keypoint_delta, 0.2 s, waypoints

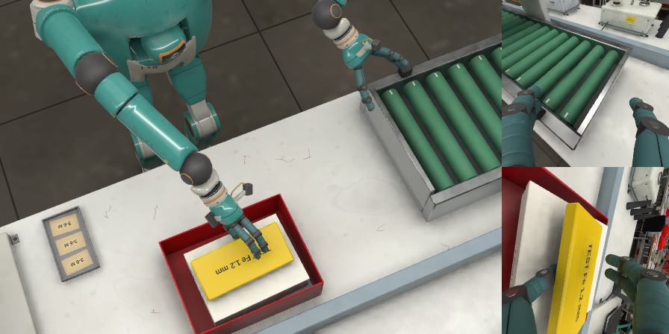R -34 1604 606, 50 71 -49, 50 -70 -51, 65, tips 0 -45 144, 12 37 146, -12 37 146. L 300 1562 1020, 65 65 -41, -57 6 -82, 126, tips 0 75 145, 12 -74 147, -12 -73 147. Camera 1767, -2 89 45, 100 2 0

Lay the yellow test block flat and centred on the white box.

R505496503481514513494505492t500492499i500503500m500504501 L500500500t500501500i500500500m500500500
